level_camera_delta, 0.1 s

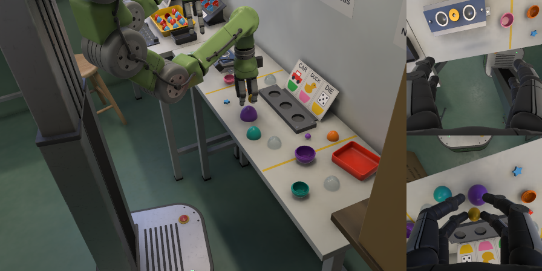R 64 754 1040, 0 100 -1, -13 1 99, 27, tips 18 -22 147, 18 21 147, -18 18 147, -18 -19 147. L -95 633 1348, 0 100 0, 18 0 -98, 126, tips 18 74 147, 18 -74 147, -18 -74 147, -18 74 147. Camera 843, -6 65 75, 100 10 0

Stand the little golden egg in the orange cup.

R491501555501500500500t500500500i500500500m500496499r500504499 L500500500
